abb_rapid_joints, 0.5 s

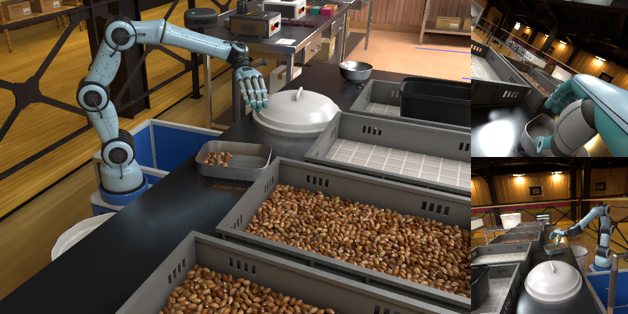R joints -127 -14 34 89 -71 81 112, 116 549 1058, 37 38 -85, 70 49 53, 56, tips 17 19 148, 25 93 149, 5 93 149, -15 93 145, -33 96 130. Camera 1512 1085 1657, -80 -36 -47, -41 91 -1
MoveAbsJ [-127.2,-14.0,34.4,89.1,-70.8,80.8,112.5], vmax, fine, tool0;
g_MoveTo 56.4;
Set_thumb [17.3,18.7,148.2];
Set_index [25.4,92.8,149.5];
Set_middle [4.8,92.9,149.2];
Set_ring [-14.8,93.5,144.6];
Set_little [-33.0,96.0,129.7];

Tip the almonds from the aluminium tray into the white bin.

MoveAbsJ [-122.9,-11.9,36.8,90.3,-65.1,99.0,120.7], vmax, fine, tool0;
g_MoveTo 56.5;
Set_thumb [18.0,18.2,148.6];
Set_index [25.3,93.5,149.4];
Set_middle [4.9,93.1,149.1];
Set_little [-33.1,95.9,129.5];
